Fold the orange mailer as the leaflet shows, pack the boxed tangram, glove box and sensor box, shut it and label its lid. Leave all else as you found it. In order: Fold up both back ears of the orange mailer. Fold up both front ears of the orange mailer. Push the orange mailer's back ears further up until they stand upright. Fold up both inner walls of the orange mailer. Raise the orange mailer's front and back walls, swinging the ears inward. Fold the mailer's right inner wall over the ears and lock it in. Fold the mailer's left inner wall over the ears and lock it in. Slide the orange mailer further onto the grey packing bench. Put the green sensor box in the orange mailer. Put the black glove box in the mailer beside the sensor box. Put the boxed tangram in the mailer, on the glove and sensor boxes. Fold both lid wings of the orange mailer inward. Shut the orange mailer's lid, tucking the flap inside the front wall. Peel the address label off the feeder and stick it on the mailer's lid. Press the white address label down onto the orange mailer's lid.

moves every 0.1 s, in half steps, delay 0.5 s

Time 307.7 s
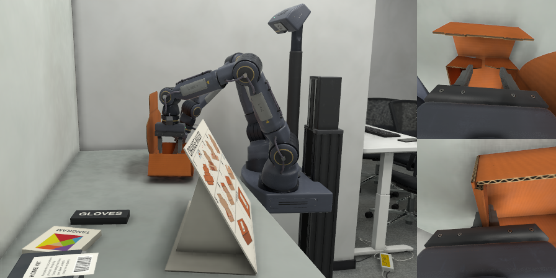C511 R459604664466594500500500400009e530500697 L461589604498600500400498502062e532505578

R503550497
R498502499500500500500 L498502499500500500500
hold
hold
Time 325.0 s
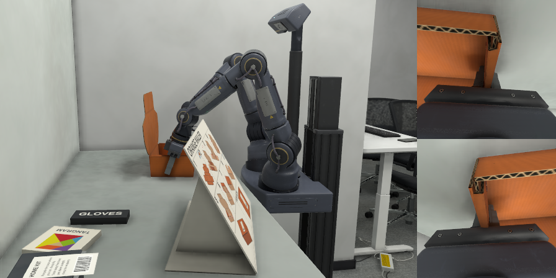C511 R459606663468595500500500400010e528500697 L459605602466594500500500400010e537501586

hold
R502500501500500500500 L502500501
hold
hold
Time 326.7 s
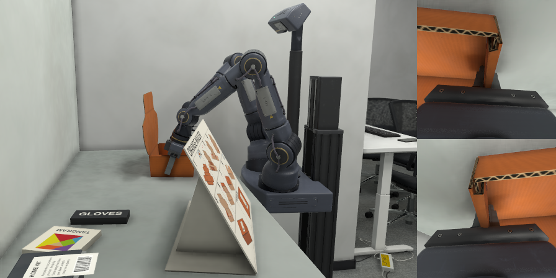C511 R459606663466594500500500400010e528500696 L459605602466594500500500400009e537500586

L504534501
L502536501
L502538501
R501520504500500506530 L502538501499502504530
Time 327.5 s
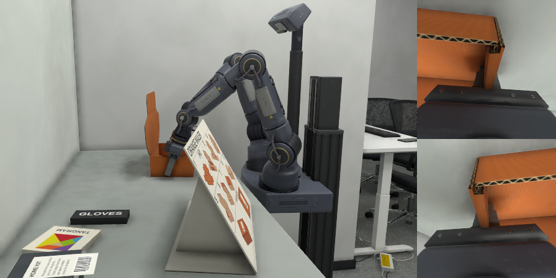C511 R459606663467594500500500400010e528500696 L459606602467594500501500400010e536501586

R501534513513500506500 L500532492488500507500
R500534516519500507500 L499534487481500507500
R499536520523500508500 L500534485477500508500
R499536518520500510500 L498536485479500509500
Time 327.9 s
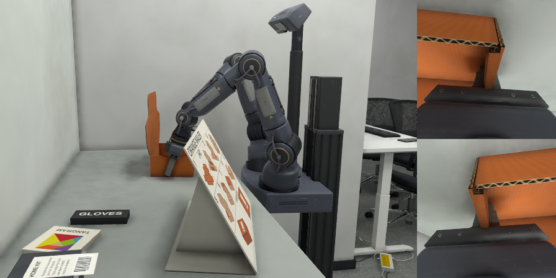C511 R459606663467594499500499400012e528500696 L459606602468595500501500400014e536501586

R498538516516500509500 L499536487483500508500
R499536512510502509500 L501536490490498506500
R499520504498504508500 L501520498503496505500
R499504498485504508500 L500504506515496506500
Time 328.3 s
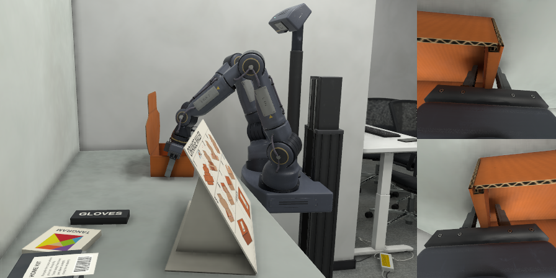C511 R459606664468595506501507400040e527500693 L459606601469595494500493400040e535501590

R498496493483502510500 L500496508517496507500
R499492496487502509500 L498492506511498507500
R500494500 L499492502505500505500
hold
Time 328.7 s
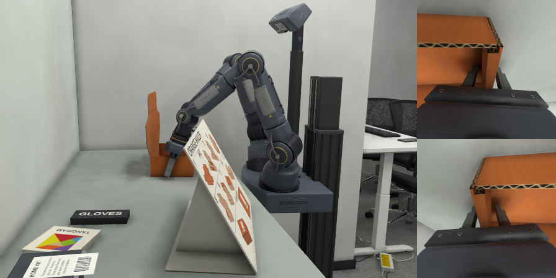C511 R459606665468594509502510401040e528500693 L459606601468594491498490401040e536501590

L502498501
hold
hold
hold
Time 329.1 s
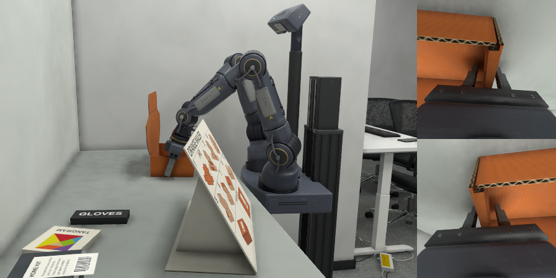C511 R459605664466594500500500400040e530500697 L459605602467594500500500400040e538501586

R502502501 L502502501
R504504501 L502504499
L502504499
hold
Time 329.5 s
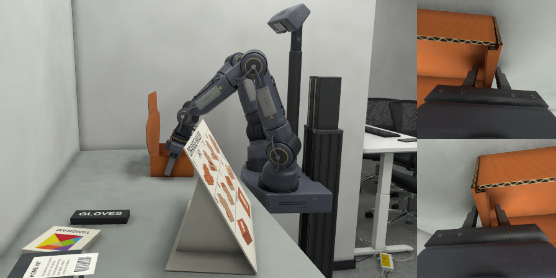C511 R459605664464593500500500400040e530499696 L459605602466594500500500400040e538500586

hold
R502506499501498498468 L502504501500498500468
R501508496 L504508501
R501508498499498498500 L504508501499498502500
hold
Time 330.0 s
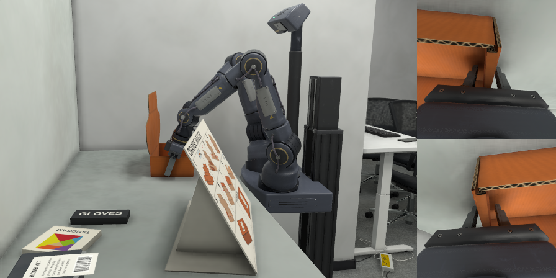C511 R459605664464593500500500400040e530499696 L459605602466594500500500400040e538500586

hold
R498506499 L501506498
R488506493 L494506492499498502500
R476506483499498502500 L484506483499496502500
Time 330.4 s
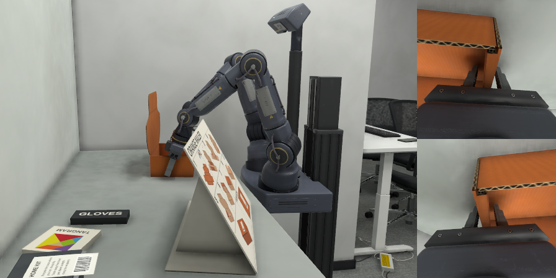C511 R459606663466594499501500400019e529500696 L459606602466594500501500400024e538500586

R458506472499496502500 L470506471499494502500
R448506463499494502500 L460506462499494502500
R437506456499494502500 L454506457499492502500
R432506453499494502500 L451506452499492502500
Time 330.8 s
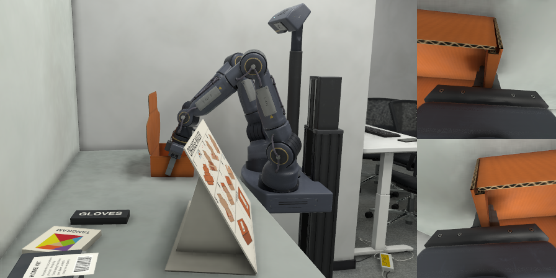C511 R459606663466594499501500400009e529500697 L459606602466594500501500400009e538500586

R429506450499492502500 L447506451499492502500
R430506452499492502500 L448506453499492502500
R442506460 L457506459499494502500
R458506470499496504521 L470506471499494502521
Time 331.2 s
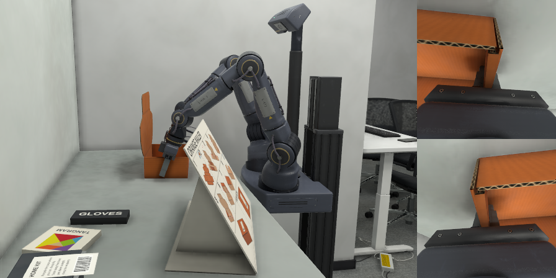C511 R449606656467594498505500400009e521504692 L452606595466594499505500400009e533503585

R477506484 L484506483
hold
hold
hold
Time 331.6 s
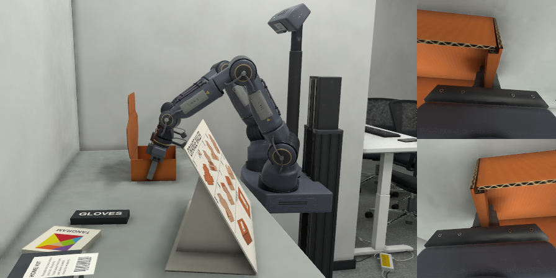C511 R436606647468595496511500401009e511510686 L442606586466594497510500401009e527507583

hold
hold
hold
R498498501 L500498500
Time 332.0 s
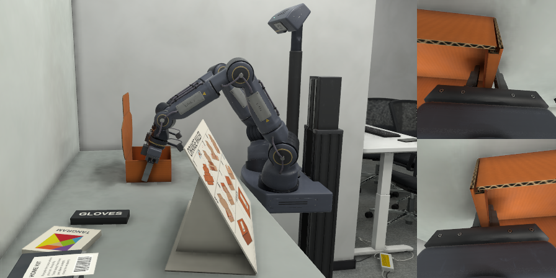C511 R433606645467594496512500401023e510512685 L440606584466594496512500401030e525508582

R499484502502500501500 L502484499500500500500
R508452502503500490500 L508454500501500490500
R518418503502500478500 L518420503502500478500
R524396504502500468500 L526396505504500468500
R528394505505498466500 L532392502505500466540
R527424514504482476500 L552426491504494476540
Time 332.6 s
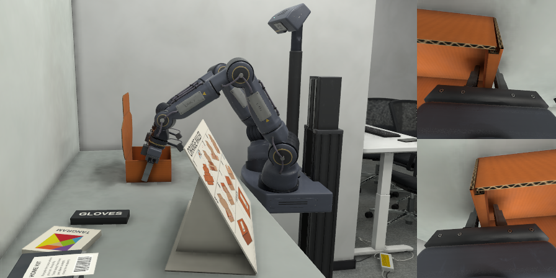C511 R433606645467594496512499401030e510512685 L440606584466594496512500401030e525508582

R526460526504464486500 L576468479502486486540
R525484540503450495500 L602494467502480494540
R525488544505440497500 L614498462501476496540
R529486547505436497500 L623498456502474494540
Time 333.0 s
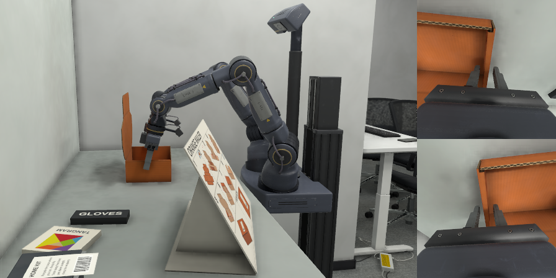C511 R436589645483598497512500401030e510511687 L443589584482598498512500401030e528506581

R529484545503436495500 L623498458502476494540
R529486547503436495500 L623496458502476494540
R530486550505434495500 L625496457502474494500
R531484548505434495500 L625496457502474494500
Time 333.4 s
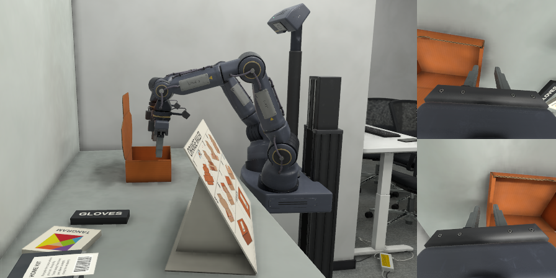C511 R441581651492600497538501407030e512509694 L460582579491600499522501402051e543500577

R527484547503436495500 L625500459502474494500
R523488539503446497500 L621514460502476494500
R518492532503458497500 L609530463502478494500
R512494518502476499500 L568550477502486494500
